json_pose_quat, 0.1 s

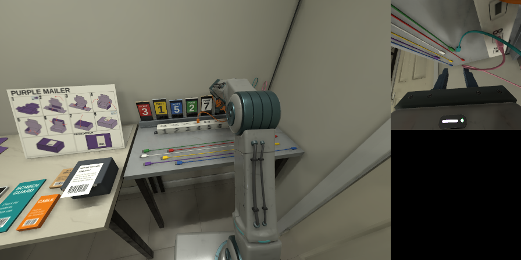R 554 -142 96, -26 -72 -64, 94 -35 0, 37. Head -2 38. Camera 9 147 464, 79 -3 -61, -3 -100 0
{"arm": {"position": [0.554, -0.142, 0.096], "rotation": [0.243, 0.745, 0.517, -0.345], "gripper": 0.037}, "head": [-0.033, 0.661]}

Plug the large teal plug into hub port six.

{"arm": {"position": [0.556, -0.158, 0.060], "rotation": [0.239, 0.753, 0.503, -0.351]}}
